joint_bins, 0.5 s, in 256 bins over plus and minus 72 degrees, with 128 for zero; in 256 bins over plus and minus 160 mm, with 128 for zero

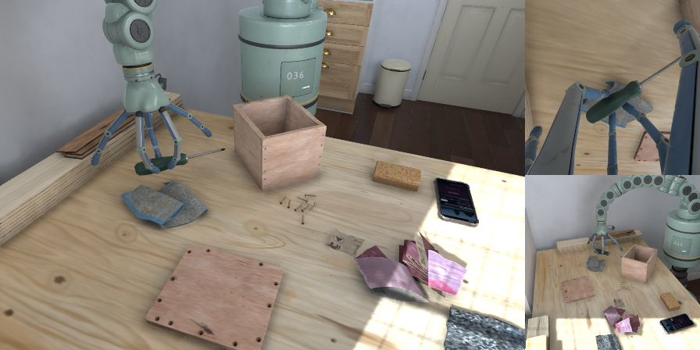R joints 55 24 3 13 5 19 -67, 375 -484 827, 11 2 -99, 99 8 11, 35, tips 0 -19 193, 135 -44 167, 15 20 190, -16 22 190, -135 -44 167. Torso joints 165. Camera 1032 -508 1261, -73 31 -60, 39 92 1

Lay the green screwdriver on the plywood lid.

113 131 128 123 134 126 173 28 128 128 128 128 128 128 128 128 128 128 128 128 128 128 128 128
